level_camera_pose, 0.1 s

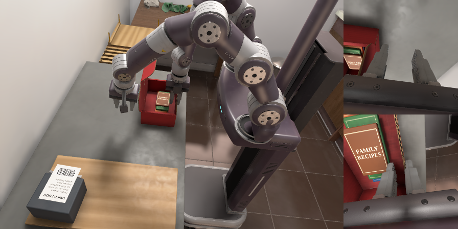R 93 684 768, 1 100 1, 100 -1 -5, 20. L -107 617 644, -6 96 29, -100 -7 6, 45. Base. Camera 1636, 8 71 70, 99 -11 0
R523671442501600501600499495020 L473654411494596529400493506045 B500500500

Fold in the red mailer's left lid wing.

R523672442500600500600500495000 L474654411
